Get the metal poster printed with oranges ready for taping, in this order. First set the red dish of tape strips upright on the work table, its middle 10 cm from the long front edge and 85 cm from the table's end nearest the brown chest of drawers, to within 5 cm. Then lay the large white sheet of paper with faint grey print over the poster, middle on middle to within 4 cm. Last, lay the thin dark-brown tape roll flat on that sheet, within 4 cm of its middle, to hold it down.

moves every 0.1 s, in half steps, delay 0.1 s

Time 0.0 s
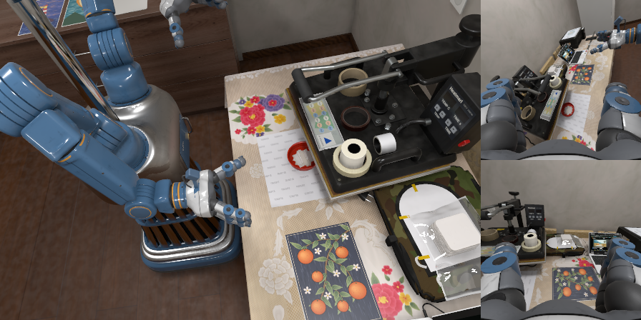C557 R475667337600507506506499400115t500428616i515570617m485570617e390594349 L455629437561529426421534449115t500572616i515429617m485429617e366608530

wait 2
Le494494492
hold
Le490490488
Le488488486
Le488488486
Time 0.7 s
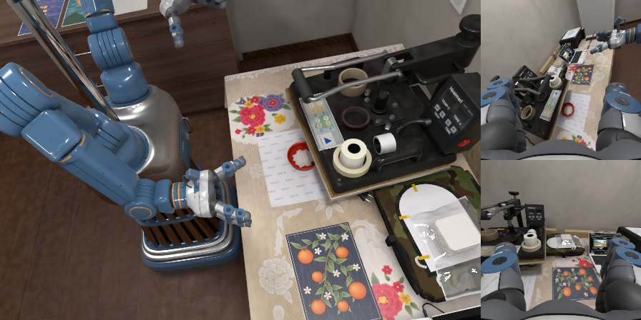C557 R475667337600507506506499400115t500428616i515570617m485570617e390594349 L455629437561529426421534449115t500572616i515429617m485429617e364606527

hold
Le490490486
Le486488482
Le488488482
Le488488482
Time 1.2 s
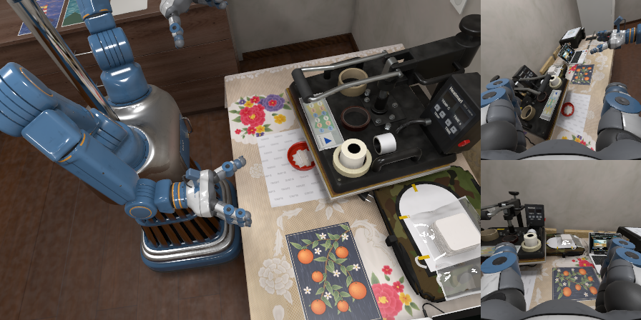C557 R475667337600507506506499400115t500428616i515570617m485570617e390594349 L455629437561529426421534449115t500572616i515429617m485429617e361603523

Le486486480
Le486484476
Le484484474
L502508500502500500500t500497500i500505500m500505500e492486476
L510534496510504498500t500490500i500510500m500510500e514488484
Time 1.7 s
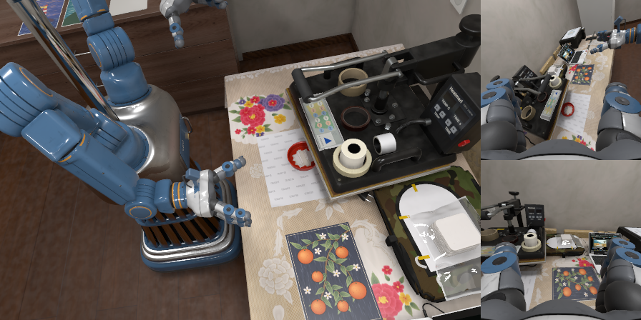C557 R475667337600507506506499400115t500428616i515570617m485570617e391594349 L455629437561529426421534449115t500572616i515429617m485429617e358600517

L518562494518506498500t500488500i500512500m500512500e538486489
L526584494524506496500t500489499i500511499m500511499e554482481
L530596492528508496500t500490499i500511499m500511499
L528604490528510496500t500489500i500511500m500511500
L528604490528508494500t500488500i500512500m500512500
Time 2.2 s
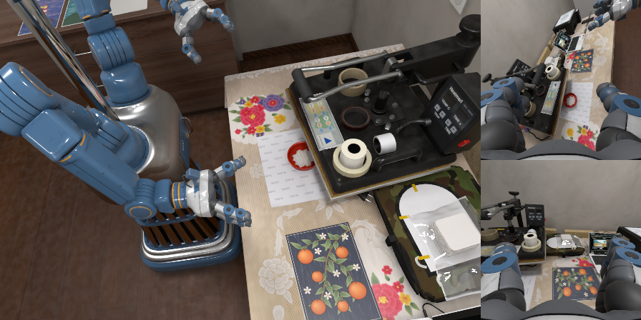C557 R475667337600507506506499400115t500428616i515570617m485570617e390594349 L462650435557543430419545462088t500557616i515446617m485446617e372593506

L530602492530508494500t500488500i500512500m500512500
L532602494530508496500t500488500i500512500m500512500
L530600492530508496500t500488500i500512500m500512500
L530600492530508494500t500488500i500512500m500512500e584506381
L528602492528508494500t500488500i500512500m500512500
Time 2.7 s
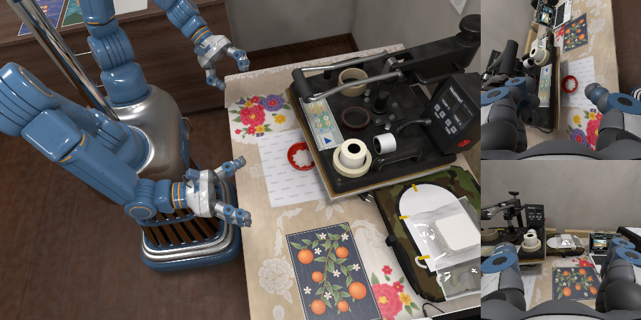C557 R475667337600507506506499400115t500428616i515570617m485570617e391594349 L470679433554559440419556483056t500540616i515461618m485461618e395589476

L528602490528508496500t500496499i500503499m500503499
L530602492530508496500t500499500i500501500m500501500
L530602492530510496500t500496500i500504500m500504500
L528602490528510496500t500492498i500507499m500507499
L530600490528508496500t500499500i500501500m500501500
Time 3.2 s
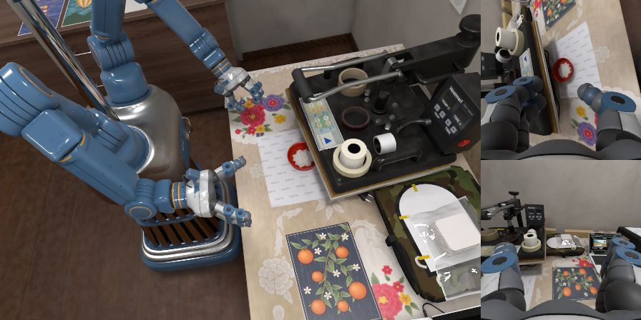C557 R475667337600507506506499400115t500428616i515570617m485570617e391594349 L478705431552571452421561504043t500533616i515468617m485468617e412599451

L534596489528506496500t500499500i500501500m500501500
L538590485526506496500t500493498i500506498m500506498
L542584481524508496500t500499500i500501500m500501500
L548578479524506496500t500494498i500505499m500505499
L554570475522506496500t500502501i500499501m500499501
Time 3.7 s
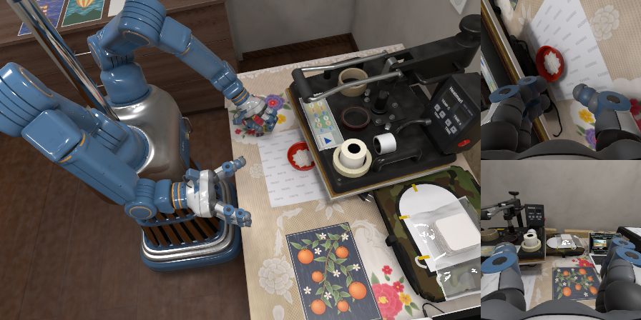C557 R475667337600507506506499400115t500428616i515570617m485570617e391594349 L490734426551580469424559528030t500527615i515474616m485474616e426626425

L548552477516504496500
L526526486i500498501m500498501
L506504496t500502501
L498496500500500500500
hold
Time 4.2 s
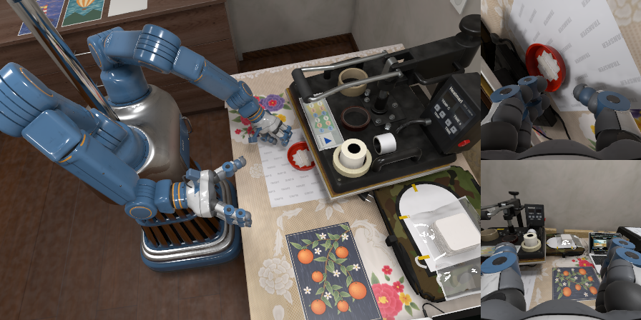C557 R475667337600507506506499400115t500428616i515570617m485570617e391594349 L498743422552582475426557535033t500528616i515473617m485473617e429635421

L500500500
L506506498
L520520490e518518508
L530530482
L532532484
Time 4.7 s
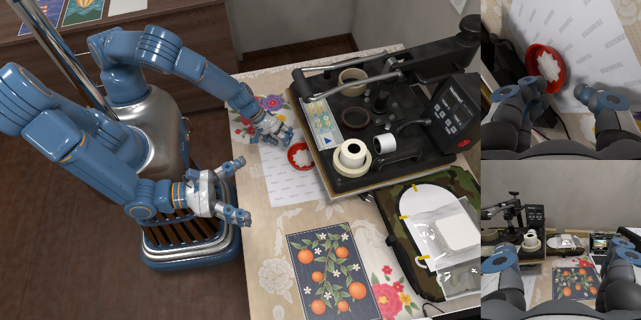C557 R475667337600507506506499400115t500428616i515570617m485570617e391594349 L500745421552582475426557535033t500529616i515473617m485473617e430636422

L526532486
L520526490
L514520492
hold
hold
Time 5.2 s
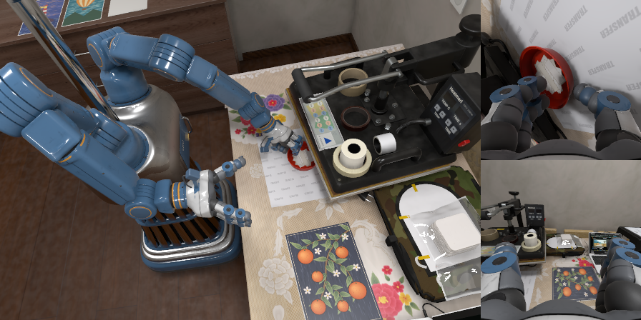C557 R475667337600507506506499400115t500428616i515570617m485570617e391594349 L507753418552582475426557535033t500529616i515473617m485473617e435645423

hold
hold
L500502500502500502500t500495500i500504500m500504500
L500504498502500504500i500505500m500505500
L500504498502500506500t500495500i500505500m500505500
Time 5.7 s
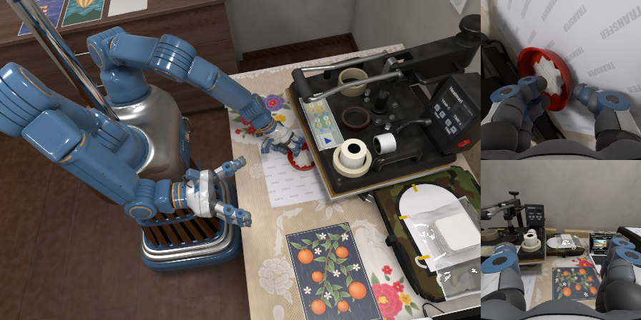C557 R475667337600507506506499400115t500428616i515570617m485570617e391594349 L507754418551583476425556536030t500527616i515474617m485474617e436645424

L498504500504500506500t500495500i500505500m500505500
L498504502504500506500t500495500i500505500m500505500
L498504502502500506500t500495500i500505500m500505500
L498504502502500506500t500495500i500506500m500506500
L496504502502500506500t500495500i500506500m500506500
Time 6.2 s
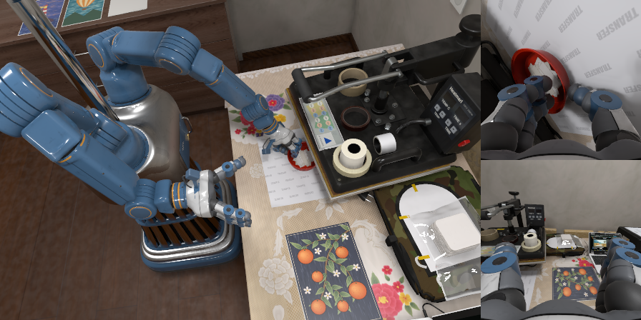C557 R475667337600507506506499400115t500428616i515570617m485570617e391594349 L507755418545586478422550537015t500519616i515481618m485481618e439643430

L496504500502500506500t500495500i500506500m500506500
L498502500502500504500t500495500i500507502m500507502
L498502502502500504500t500495500i500507502m500507502
L498502500502500504500t500495500i500508500m500508500
hold
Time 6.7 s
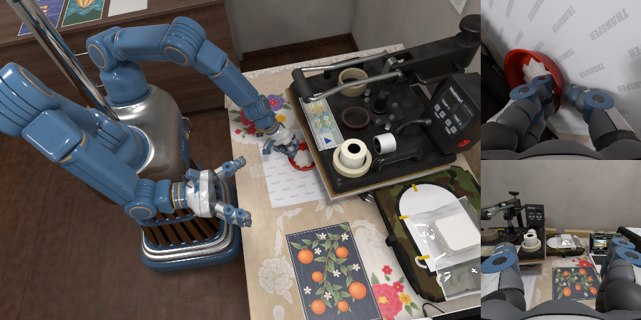C557 R475667337600507506506499400115t500428616i515570617m485570617e391594349 L506756418542589480420546538003t500513616i515487621m485487621e442642436

L498500502t500498499i500505498m500505498
L492496504t500495497i500507497m500507497
L490488504t500492495i500510496m500510496
L486478506500500498500i500510495
L482474508498500496500
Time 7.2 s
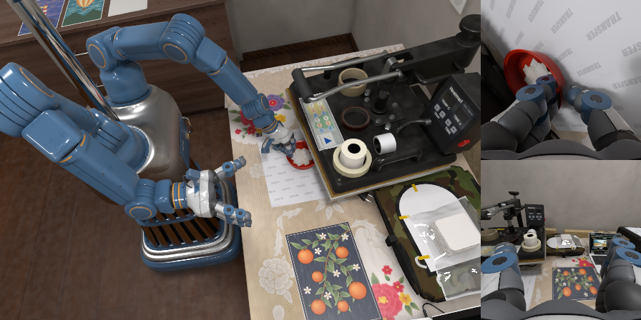C557 R475667337600507506506499400115t500428616i515570617m485570617e391594349 L504753419542589480420546538000t500513617i515490621m485490620e440640434

L482472508498500496500t500491495
L484474508
L490486506500500498500
L496496502
hold
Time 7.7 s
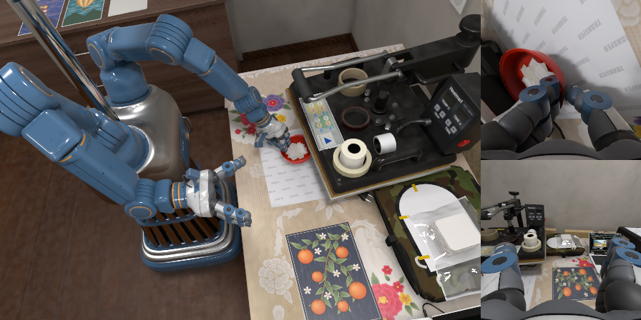C557 R475667337600507506506499400115t500428616i515570617m485570617e391594349 L501748421544587479421549538000t500513617i514491620m485491620e435636429

hold
L492498476500504500500
L485496446500510500500
L479496420500514502500e492496492
L475496406500516502500t500490494i502506497m499508496e496496498
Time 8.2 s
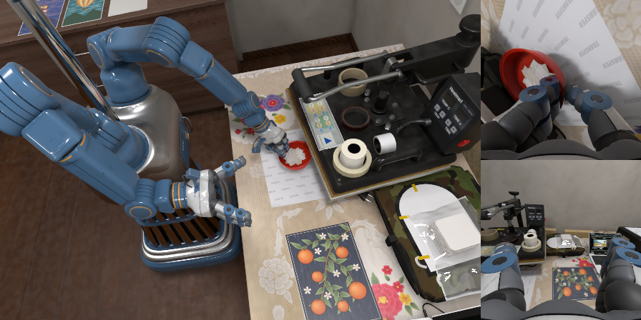C557 R475667337600507506506499400115t500428616i515570617m485570617e391594349 L498748412543588477423548542000t500513617i514491620m485491620e434635427

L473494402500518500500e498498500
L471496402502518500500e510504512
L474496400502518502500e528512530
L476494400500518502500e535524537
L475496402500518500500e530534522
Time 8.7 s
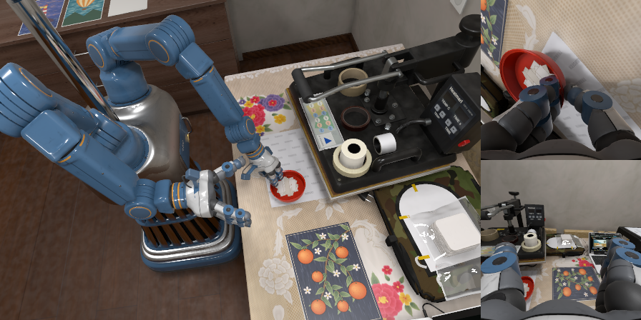C557 R475667337600507506506499400115t500428616i515570617m485570617e391594349 L491747384537589472431547555000t500513617i514491620m485491620e436636430

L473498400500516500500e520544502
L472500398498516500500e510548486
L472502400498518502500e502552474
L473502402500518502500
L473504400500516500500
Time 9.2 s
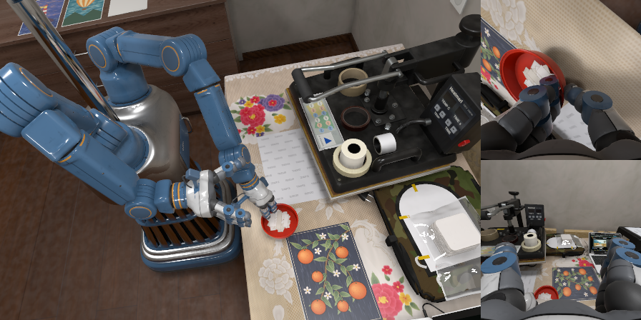C557 R475667337600507506506499400115t500428616i515570617m485570617e390594349 L484747357531589466440546566000t500513617i514491620m485491620e441648430

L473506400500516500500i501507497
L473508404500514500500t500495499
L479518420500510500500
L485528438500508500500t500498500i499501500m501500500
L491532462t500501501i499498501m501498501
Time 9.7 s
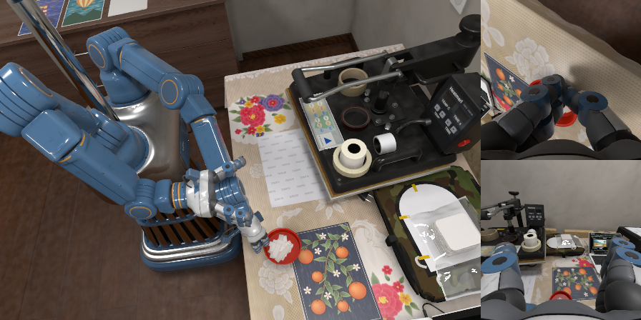C557 R475667337600507506506499400115t500428616i515570617m485570617e390594349 L477751332526590464448545573000t500507615i516496618m484496618e435669417

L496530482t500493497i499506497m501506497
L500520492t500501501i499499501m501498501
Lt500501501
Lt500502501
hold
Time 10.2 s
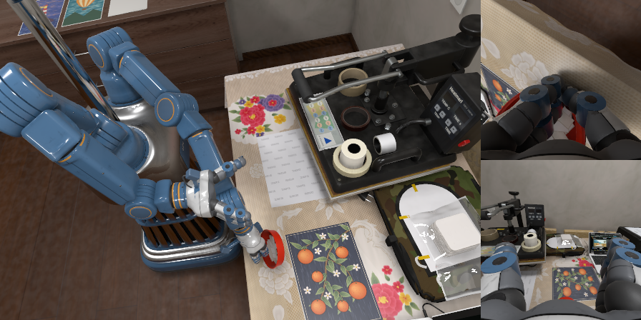C557 R475667337600507506506499400115t500428616i515570617m485570617e390594349 L476756328525589463449545574000t500507615i516495618m484495618e428680411

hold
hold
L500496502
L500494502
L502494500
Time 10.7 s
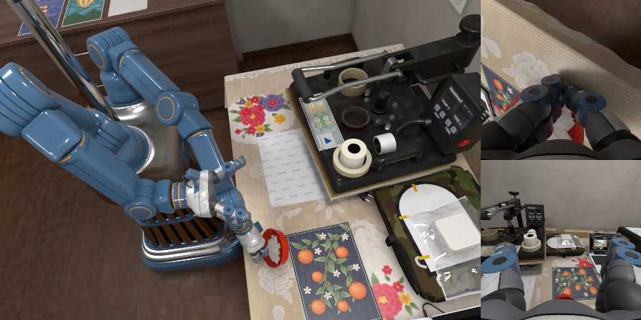C557 R475667337600507506506499400115t500428616i515570617m485570617e390594349 L477756328526589463449545574000t500507616i516495618m484495618e429680412

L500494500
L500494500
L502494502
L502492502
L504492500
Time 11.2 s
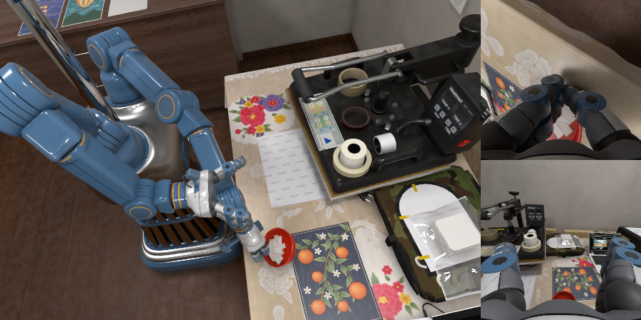C557 R475667337600507506506499400115t500428616i515570617m485570617e390594349 L477754328526589463449545574000t500507616i516495618m484495618e429679412

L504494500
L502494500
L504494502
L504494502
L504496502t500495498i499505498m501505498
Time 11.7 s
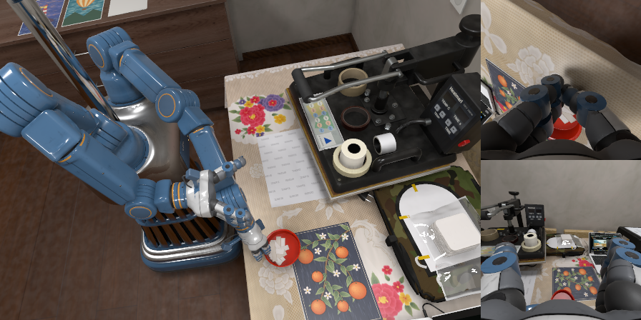C557 R475667337600507506506499400115t500428616i515570617m485570617e390594349 L478753328526589463449545574000t500507616i516495618m484494619e430678413

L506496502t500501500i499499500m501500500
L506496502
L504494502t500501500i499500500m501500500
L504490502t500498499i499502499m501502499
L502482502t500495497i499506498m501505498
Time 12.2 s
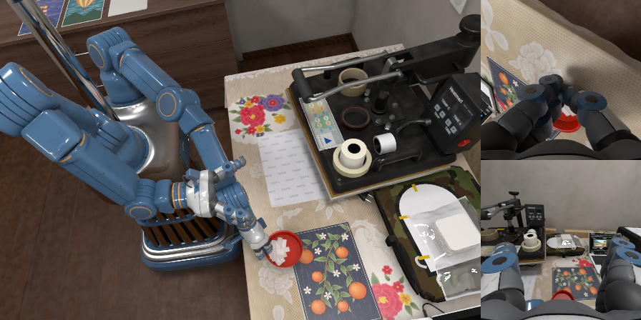C557 R475667337600507506506499400115t500428616i515570617m485570617e390594349 L480751329526589463449545574000t500507615i516494619m484495618e430677413

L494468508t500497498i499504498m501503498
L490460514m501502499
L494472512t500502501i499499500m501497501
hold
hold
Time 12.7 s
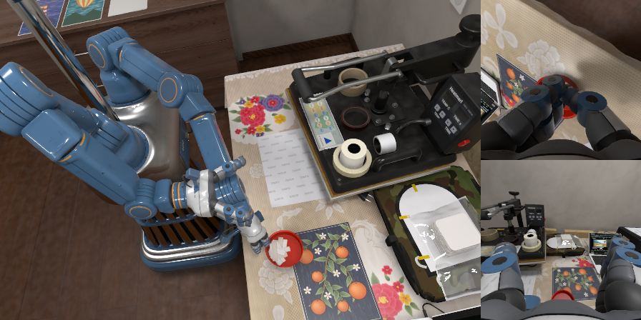C557 R475667337600507506506499400115t500428616i515570617m485570617e390594349 L478744331526589463449545573000t500508615i516496618m484496618e434668417

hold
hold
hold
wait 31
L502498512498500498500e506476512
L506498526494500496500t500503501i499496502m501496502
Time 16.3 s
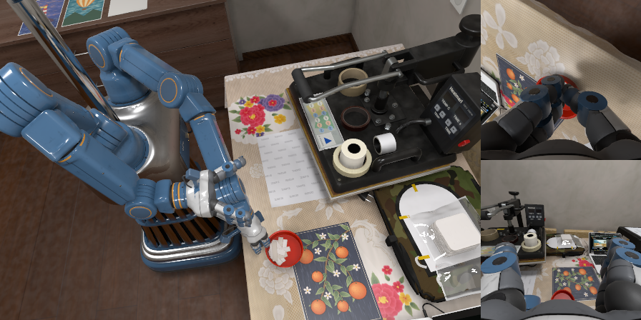C557 R475667337600507506506499400115t500428616i515570617m485570617e391594349 L478744331526589463450545573000t500508616i516495618m484495618e435666417

L509496536492500496500t500511502i499487503m501487503
L509496544492500496500t500519501i499481501m501481501
L511494546492500494500i500481499m501480498
L511496546492500494500t500514499i500484499
L509498546492500494500t500507499i500487500m500488499
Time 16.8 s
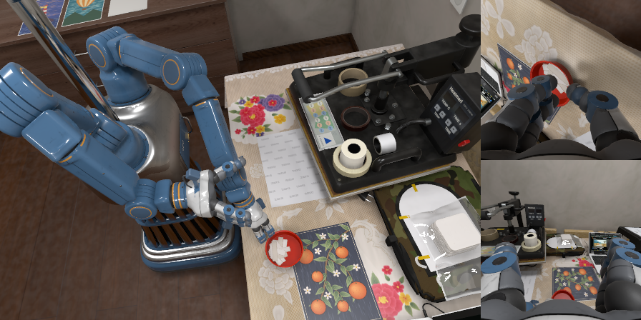C557 R475667337600507506506499400115t500428616i515570617m485570617e391594349 L481743342530585456452553570020t500523617i515481619m485481618e440653426

L509498544494500496500t500504499i500493499m500493500e492456508
L504496526496500498500
L500498508m500499500
hold
hold
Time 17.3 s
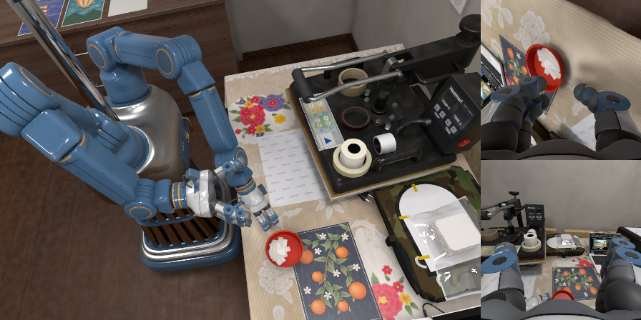C557 R475667337600507506506499400115t500428616i515570617m485570617e391594349 L483743350533582452454558567034t500529616i515473618m485473618e438647426

L512516484
L522530470
L522536470
L518532474
L514528480
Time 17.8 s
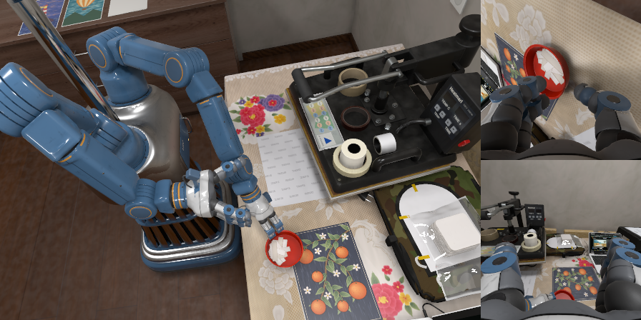C557 R475668337600507506506499400115t500428616i515570617m485570617e391594349 L486748345532582453453557567034t500529616i515472618m485473618e441658427

L510522486
L506514494
L502504498
hold
hold
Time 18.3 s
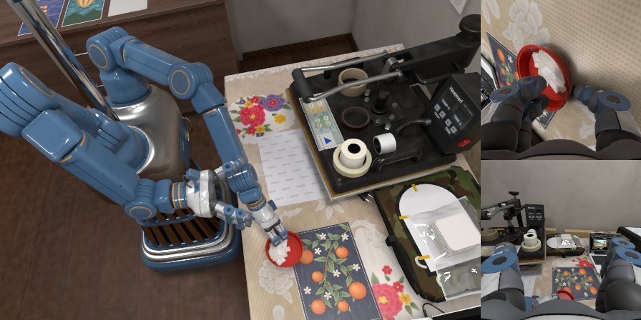C557 R475667337600507506506499400115t500428616i515570617m485570617e391594349 L489753342533582453453557567034t500529616i515472618m485473618e441668425

hold
hold
L498500498502500502500t500495500i500505500m500506500
L496502496504500504500
L498506498506500504500t500495500i500505500m500506500
L498506502506500502500t500495500i500506500m500506500
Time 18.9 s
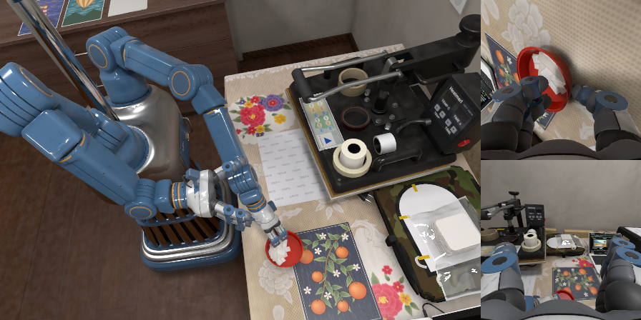C557 R475667337600507506506499400115t500428616i515570617m485570617e391594349 L488754341531584455452554569026t500525616i515476618m485477618e441670425

L498504504506500502500t500495500i500506500m500506500
L496502502506500504500t500495500i500506500m500506500
L498504502506500504500t500495500i500506499m500507499
L498504502506500504500t500495500i500506499m500508501
L498502502504500504500t500495500i500506500m500508502
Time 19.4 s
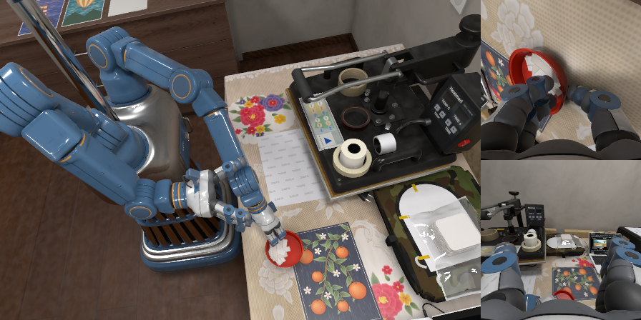C557 R475667337600507506506499400115t500428616i515570617m485570617e391594349 L488755342528587459451550572013t500519616i515483618m485484618e440672424

L498502502504500502500t500495500i500506503m500508501
L500502502504500502500t500495500i500506503m500508499
L498502500t500494499i500508500
L500502502502500502500t500497500m500501500
L500500502t500497498i500505497m500502499
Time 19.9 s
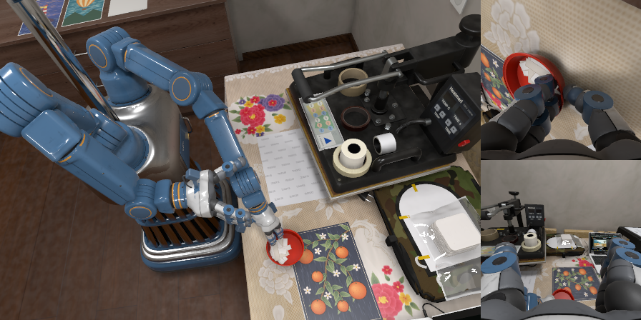C557 R475667337600507506506499400115t500428616i515570617m485570617e391594349 L488756342526589462450546573002t500513617i515488621m485490620e440674424

L500494500t500495496i500507496m500506497
L498484498t500492494i500507495m500509495
L492474492498500498500i500507496m500507497
L488472486496500496500t500492495
L490482488i501508496m500504498
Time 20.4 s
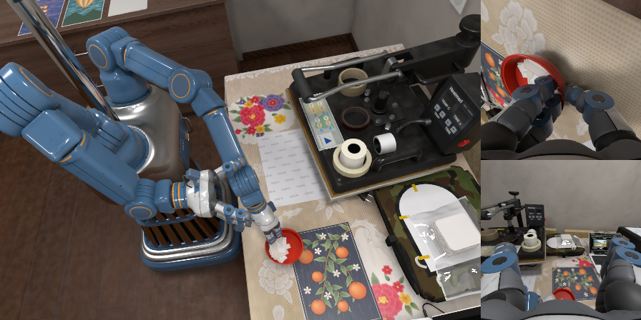C557 R475667337600507506506499400115t500428616i515570617m485570617e391594349 L486751340527588461450547573000t500513616i515488620m485492620e440670424

hold
hold
hold
hold
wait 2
L490500488
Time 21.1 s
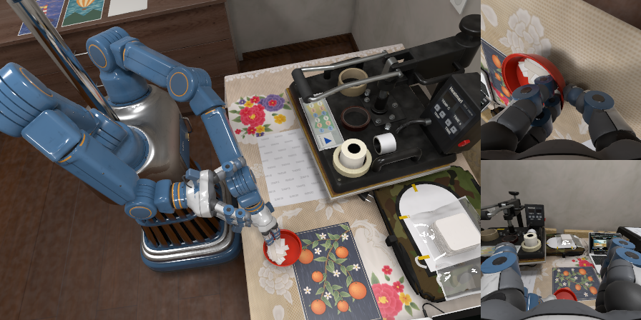C557 R475667337600507506506499400115t500428616i515570617m485570617e391594349 L486751340527588461450547573000t500513616i515488620m485492620e440669423

L478502474
L469504462502500502500
L465504455
L469510460502500502500
L476516470
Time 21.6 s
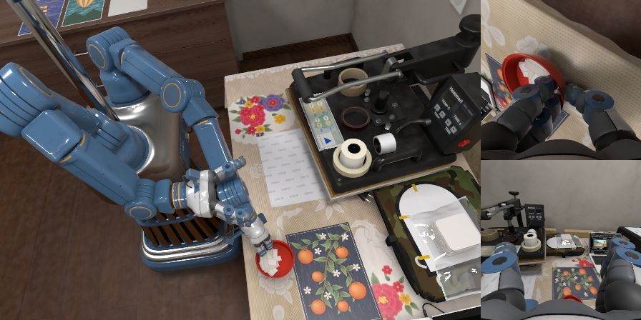C557 R475667337600507506506499400115t500428616i515570617m485570617e391594349 L478752330526589462449546573000t500513616i515488620m485492620e432675415

L486522482
L494520494i502508496m499504498
L498512500
L500504500
hold
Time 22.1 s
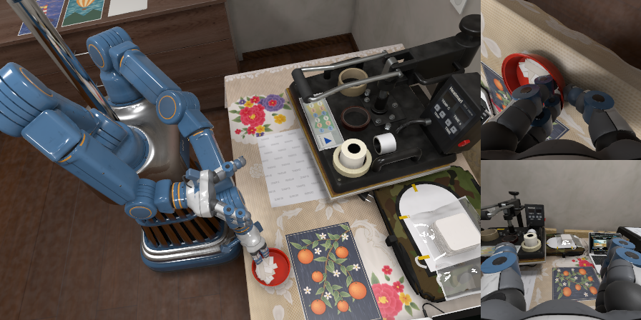C557 R475667337600507506506499400115t500428616i515570617m485570617e391594349 L476756328526589462449546573000t500513616i515488620m485492620e429680412

hold
hold
Lt500494497i502506497m499503499
Lt500498499i501502499m500501500
Lt500501500i500499499m500499500
Lt500502500i500497498m500499497
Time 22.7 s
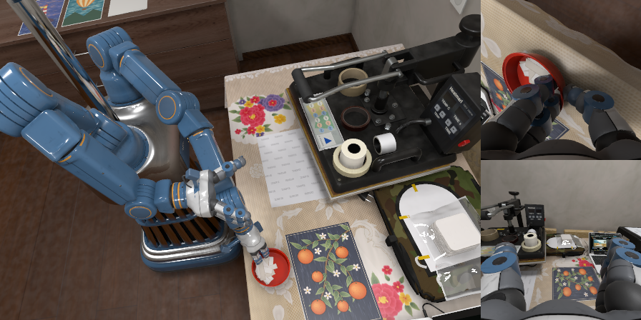C557 R475667337600507506506499400115t500428616i515570617m485570617e391594349 L476756328526589462449546573001t500513616i515488620m485491620e429680412

Lt500503500i500496499m500500496
Lt500503500i500497498m500499496
Lt500507500i501492499m500490498
Lt500513501i501489499m499483499
Lt500514501i501492498m499485500
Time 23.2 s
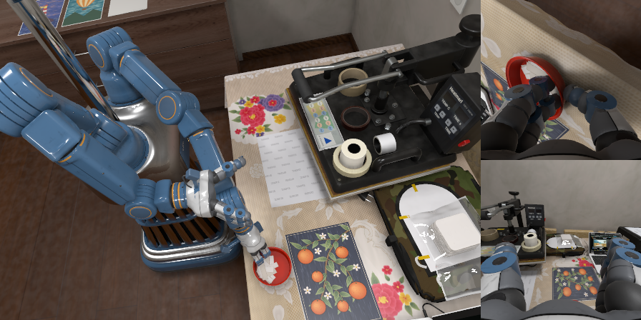C557 R475667337600507506506499400115t500428616i515570617m485570617e391594349 L476756328526589462449546573008t500516614i515482618m485488616e429680412

Lt500514502i500496499m500491501
L498500500t500512502m500497501
L498490500t500511503
L498478500i500501500
L500460500
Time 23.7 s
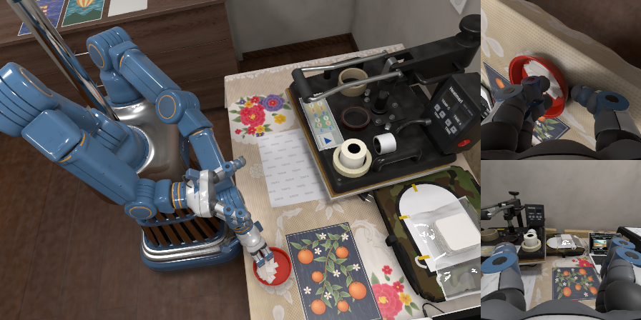C557 R475668337600507506506499400115t500428616i515570617m485570617e391594349 L476754328526589462449545573029t500529615i515477617m485477617e430677413

L500448500t500496500
L500466502t500493500
L500488500
hold
hold
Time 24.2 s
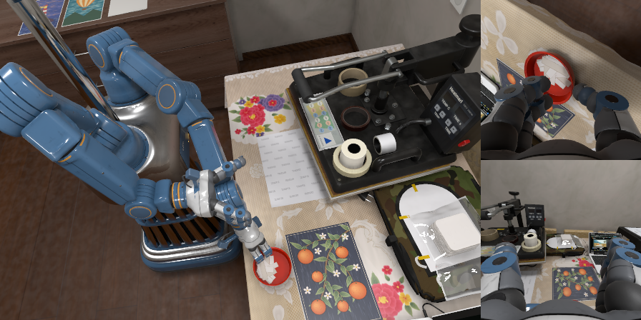C557 R475667337600507506506499400115t500428616i515570617m485570617e391594349 L476746328526589462449546573026t500526616i515478617m485477617e432671414

Re500500500 L502492524502500500500t500502499i500496500m500497500e516466516
L503482552504500502500t500508499i500491500m500491500
L507472576504498504500t500514500i500485500m500486500
L507472590504496504500t500515500i500484500m500484500
L507476596506498504500
